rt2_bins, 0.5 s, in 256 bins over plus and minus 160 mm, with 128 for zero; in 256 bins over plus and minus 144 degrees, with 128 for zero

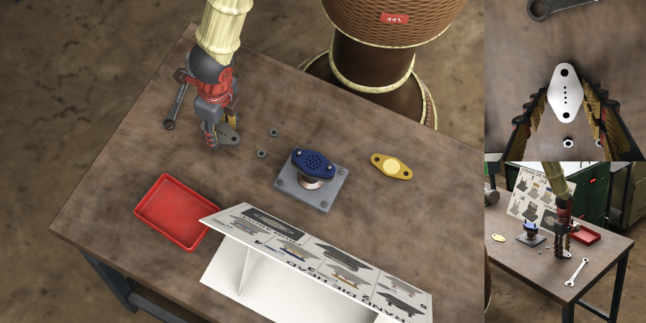R 473 -346 26, 0 1 -100, -94 34 1, 53. Camera 1139 -167 1356, -41 -8 -91, -15 99 -2

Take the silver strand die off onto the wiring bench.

0 128 128 126 128 128 128 132
